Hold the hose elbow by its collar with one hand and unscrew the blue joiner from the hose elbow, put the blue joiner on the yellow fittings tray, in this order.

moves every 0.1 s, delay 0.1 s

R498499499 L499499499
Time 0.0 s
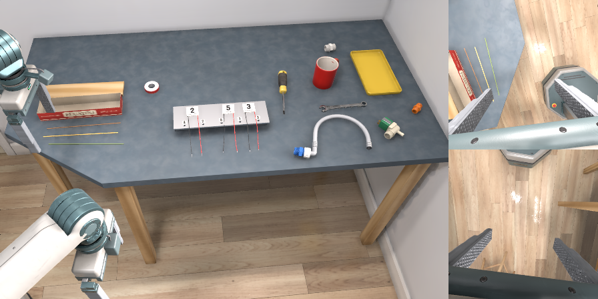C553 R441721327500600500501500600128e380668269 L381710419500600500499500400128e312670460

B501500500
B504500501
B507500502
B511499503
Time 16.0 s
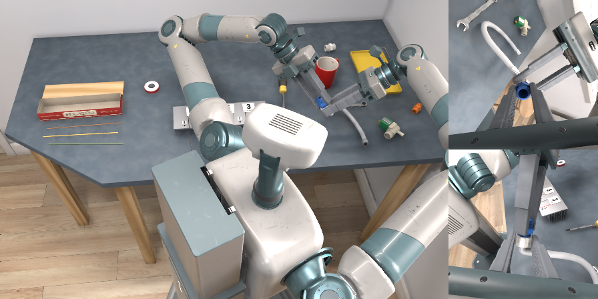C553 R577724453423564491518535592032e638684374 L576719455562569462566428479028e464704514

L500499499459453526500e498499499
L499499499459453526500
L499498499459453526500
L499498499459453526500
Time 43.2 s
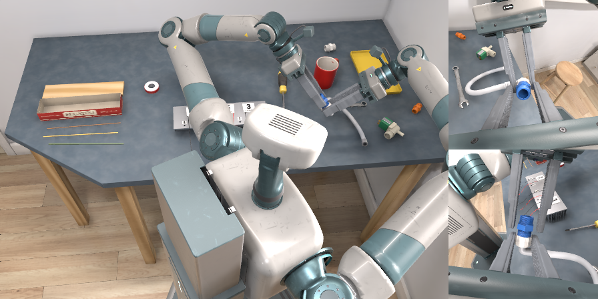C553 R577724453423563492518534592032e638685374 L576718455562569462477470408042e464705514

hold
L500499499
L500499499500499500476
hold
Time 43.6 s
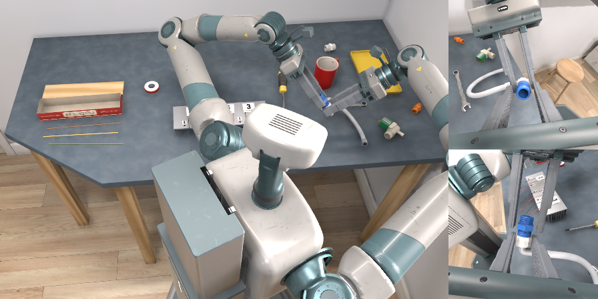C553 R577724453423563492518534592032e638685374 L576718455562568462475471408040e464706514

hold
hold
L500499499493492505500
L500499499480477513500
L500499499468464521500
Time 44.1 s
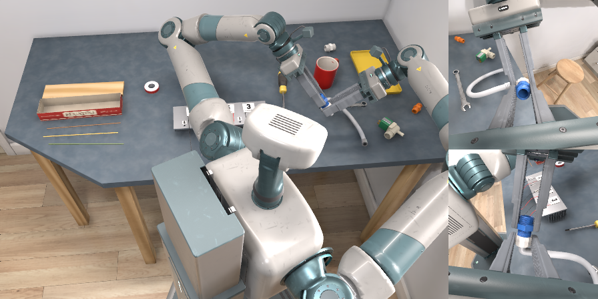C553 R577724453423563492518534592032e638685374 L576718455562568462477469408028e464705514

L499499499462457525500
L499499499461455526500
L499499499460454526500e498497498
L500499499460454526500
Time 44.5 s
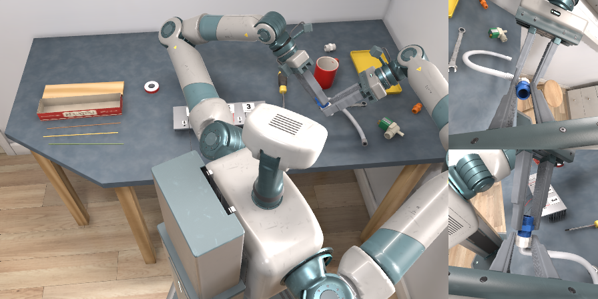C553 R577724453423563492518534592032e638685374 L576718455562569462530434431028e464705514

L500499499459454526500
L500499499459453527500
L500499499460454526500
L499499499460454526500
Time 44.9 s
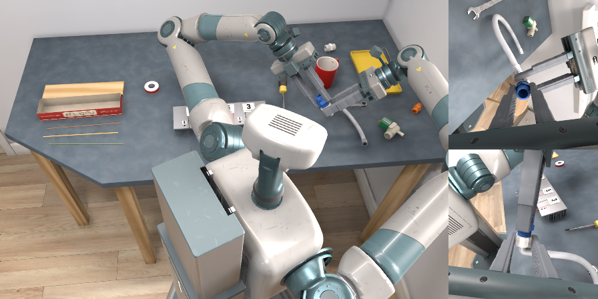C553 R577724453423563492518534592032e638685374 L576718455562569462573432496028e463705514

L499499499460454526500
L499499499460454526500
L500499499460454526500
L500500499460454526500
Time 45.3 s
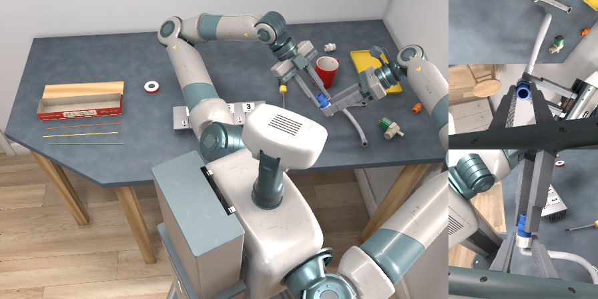C553 R577724453423563491518534592032e638685374 L576718455562569462571471564028e463705514

L500500499460454526500
L499500499460454526500
L499499499460454526500
L499499499460454526500e498498499
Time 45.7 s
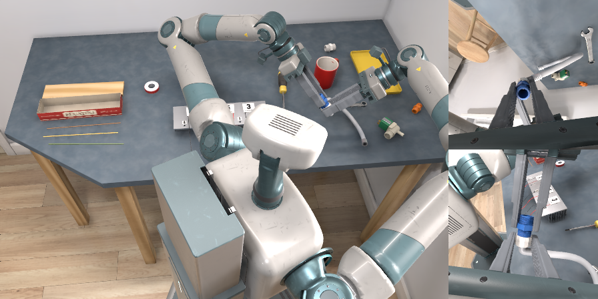C553 R577724453423564491518534592032e638685374 L576718455562568462525528592028e463705514

L499499499460455526500
L499499499460455526500
L499499499460454527500
L499499499460454527500
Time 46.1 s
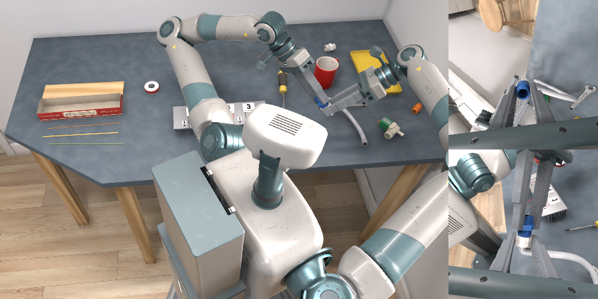C553 R577724453423563491518534592032e638685374 L576718455562568462465568564028e463705514

L498498499460454526500
L498498499460455526500
L498497500460455526500
L498497500467463522500
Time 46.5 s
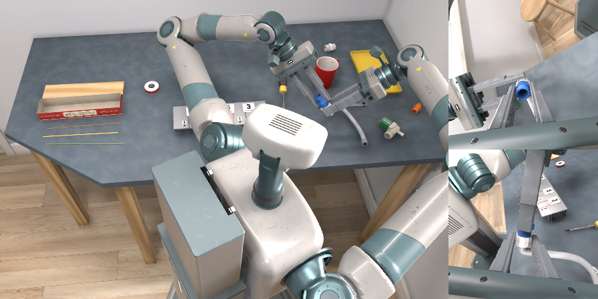C553 R577724453423563491518534592032e638685374 L575718456562568462425566496028e463705514

L499497499480477513500
hold
hold
L499499499
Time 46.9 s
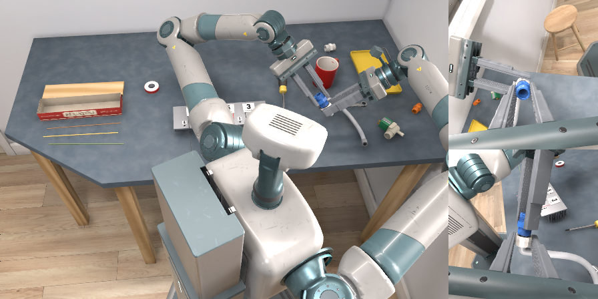C553 R577724453423563492518534592032e638685374 L575717456562569462423544453028e463705514

hold
L498498500
L496496501
R499500498500500499500 L494492503
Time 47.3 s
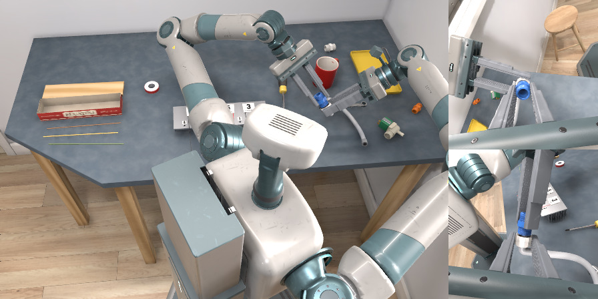C553 R577724453423563492518534592032e638685374 L575717456562568462423544453028e463705514

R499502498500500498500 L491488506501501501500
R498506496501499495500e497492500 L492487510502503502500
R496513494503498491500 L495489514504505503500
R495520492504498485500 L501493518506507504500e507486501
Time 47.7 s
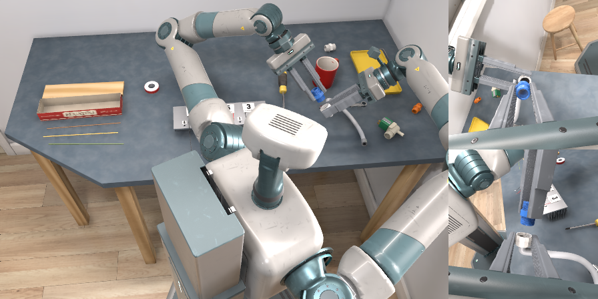C553 R577726452425566491519533592032e638684373 L572714459561570462422543455028e462705513

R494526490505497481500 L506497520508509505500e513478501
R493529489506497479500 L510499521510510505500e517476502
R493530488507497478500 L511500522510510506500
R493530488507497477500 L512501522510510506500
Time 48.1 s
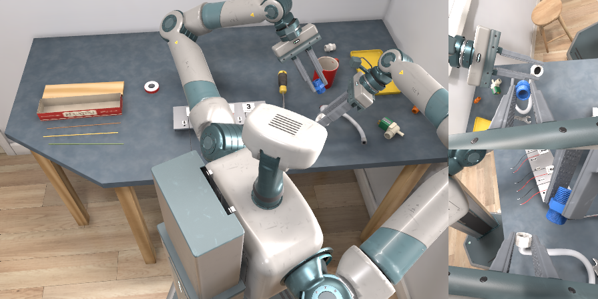C553 R575735449442581494522522595032e636676371 L574713466552577462415542468028e465699514

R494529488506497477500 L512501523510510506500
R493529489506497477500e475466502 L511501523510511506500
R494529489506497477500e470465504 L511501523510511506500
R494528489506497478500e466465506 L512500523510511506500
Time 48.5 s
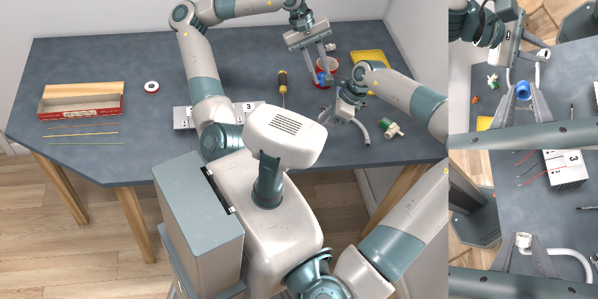C553 R573746446467594500522508597032e630665370 L578714475541584465409538484028e474691515

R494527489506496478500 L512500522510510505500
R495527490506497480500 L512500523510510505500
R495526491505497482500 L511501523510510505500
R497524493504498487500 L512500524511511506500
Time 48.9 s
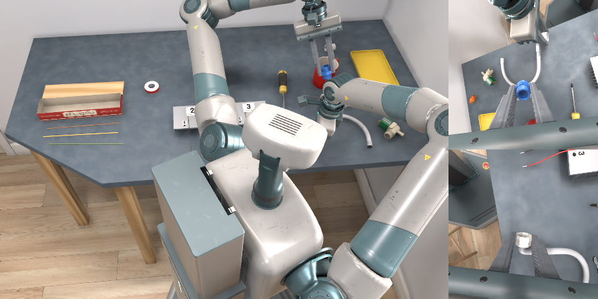C553 R571756442492599507519495598032e617652372 L582714484530591470405532501028e482684515

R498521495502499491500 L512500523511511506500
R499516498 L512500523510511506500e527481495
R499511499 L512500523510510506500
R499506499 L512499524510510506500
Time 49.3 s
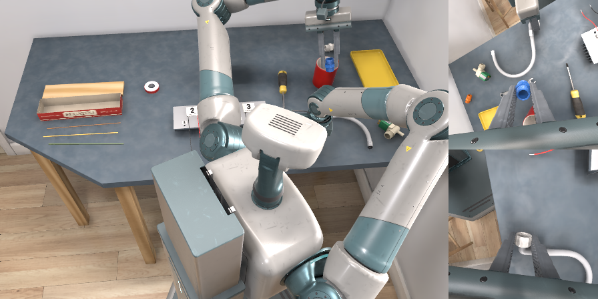C553 R570764441502600509517491598032e608648376 L586715492519596478404523517028e492678514

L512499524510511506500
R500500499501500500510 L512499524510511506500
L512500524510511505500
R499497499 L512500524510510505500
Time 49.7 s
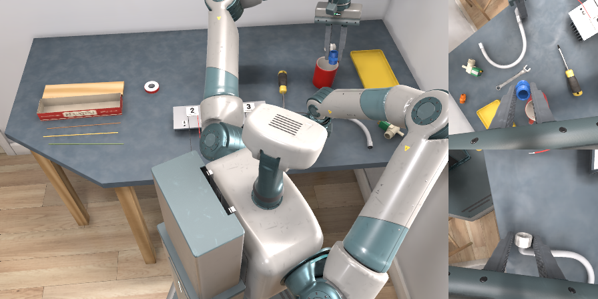C553 R570765441502600510517490598042e607649376 L590715501509599487406513532028e501673512

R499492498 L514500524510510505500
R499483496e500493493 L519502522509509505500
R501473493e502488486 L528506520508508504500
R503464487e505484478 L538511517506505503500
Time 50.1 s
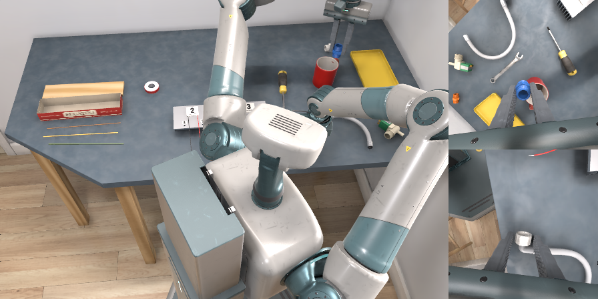C553 R570762441502599510517490598042e607648375 L596716510502600496410503544028e511670511

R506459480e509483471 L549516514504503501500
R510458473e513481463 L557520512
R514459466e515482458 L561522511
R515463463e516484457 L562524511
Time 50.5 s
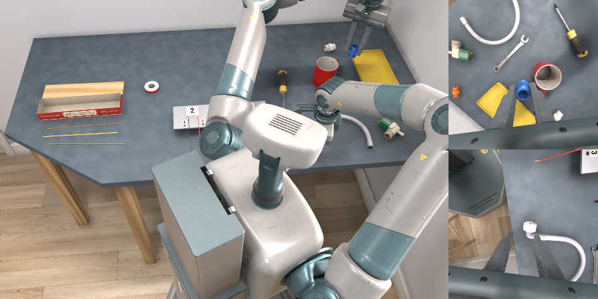C553 R573748434502599510517489598042e610641365 L613721516499600500412499547028e528669507

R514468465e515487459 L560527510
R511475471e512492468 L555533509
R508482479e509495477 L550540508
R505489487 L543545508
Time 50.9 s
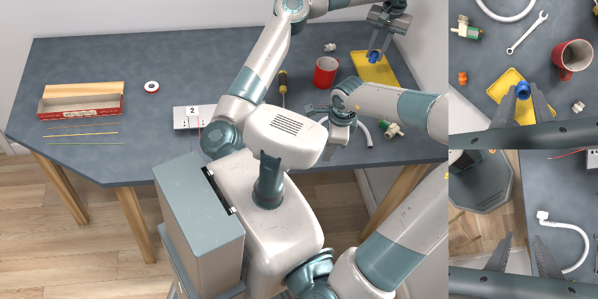C553 R578737423502599511517489598042e615635350 L633732521499600500412499547028e549674501

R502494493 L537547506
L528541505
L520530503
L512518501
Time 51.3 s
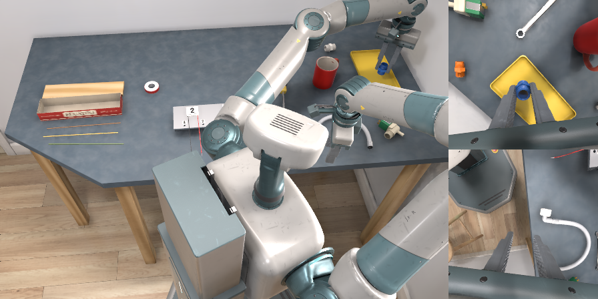C553 R579735421502599510517490598042e616634346 L646748524499600500412499547028e564685496

hold
hold
hold
hold
L499503501501500499500
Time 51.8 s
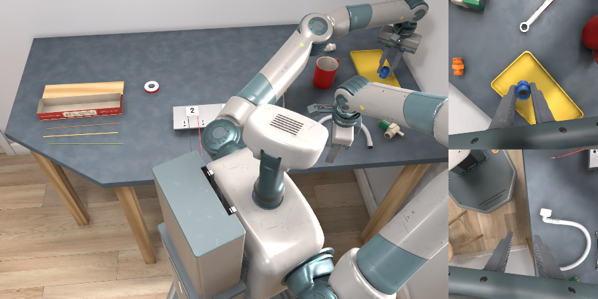C553 R579735421502599510517490598042e616634346 L648751524500600501412500547028e567688495

L499508503502500498500
L499516505504500497500
L498520506505500497500
L499520505504500497500
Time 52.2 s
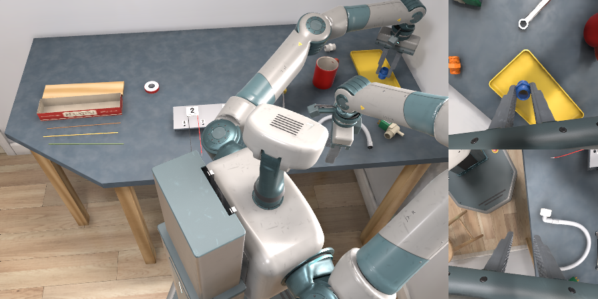C553 R579735421502599510517490598042e616634346 L648754525502600503412500547028e565689497

L499516503503500498500
L499511501
L499506499
L499502499
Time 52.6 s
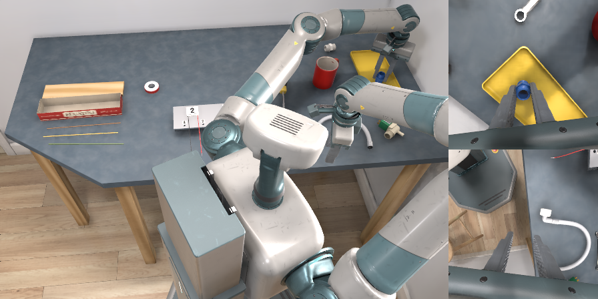C553 R579735421502599510517490598042e616634346 L648760527504600507412500547028e562691500

hold
hold
hold
L500498499500500500528
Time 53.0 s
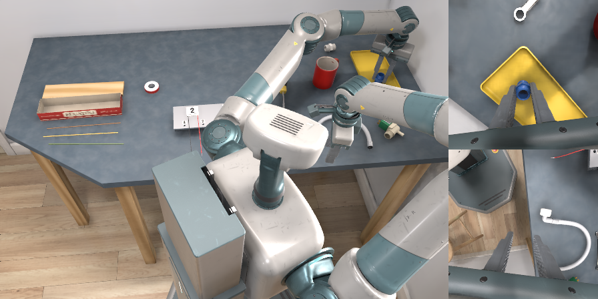C553 R579735421502599510517490598042e616634346 L648761527504600507412500547028e562691500

hold
hold
hold
L499495498
L499488498
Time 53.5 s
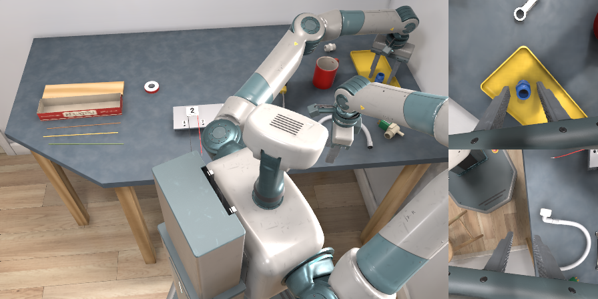C553 R579735421502599510517490598042e616634346 L648761527504600507412500547056e562691500

L499475499
L499459499
L499448499
L499442498
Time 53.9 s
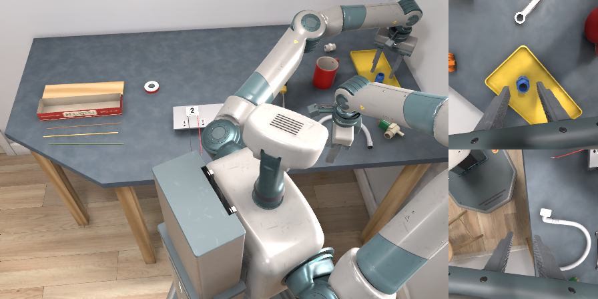C553 R579735421502599510517490598042e616634346 L648752527504600507412500547056e562688499

L499448498
L499460498
L500476498
L500488499
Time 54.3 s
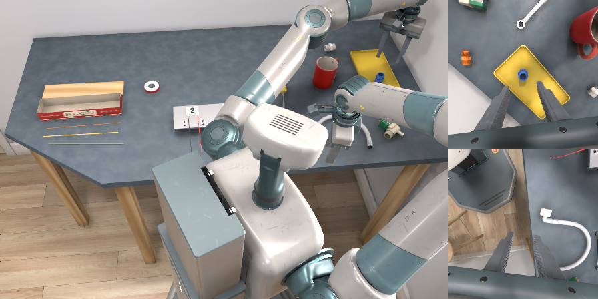C553 R579735421502599510517490598042e616634346 L648735527504600507412501547056e565681494

hold
hold
hold
hold
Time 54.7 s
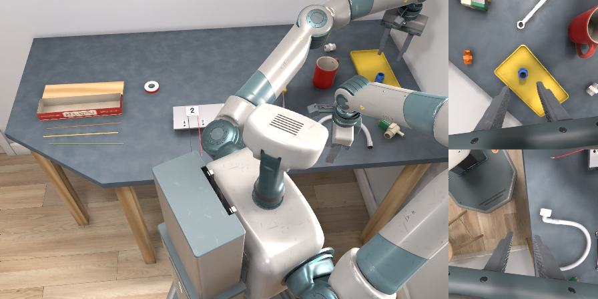C553 R579735421502599510517490598042e616634346 L648734527504600507412500547056e566680493

hold
hold
hold
hold
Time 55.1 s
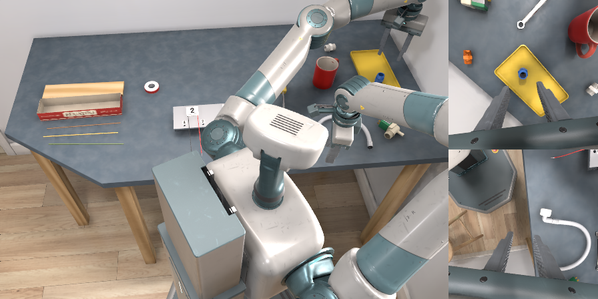C553 R579735421502599510517490598042e616634346 L648734527504600507412500547056e566680493

hold
hold
hold
hold
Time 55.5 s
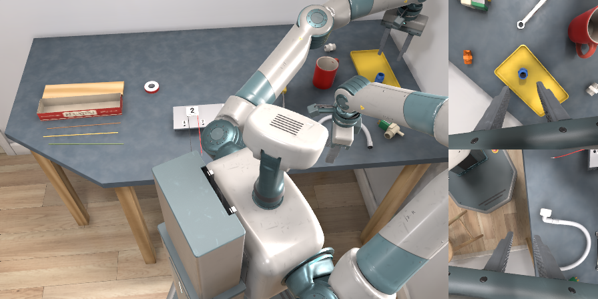C553 R579735421502599510517490598042e616634346 L648734527504600507412500547056e566680493

done
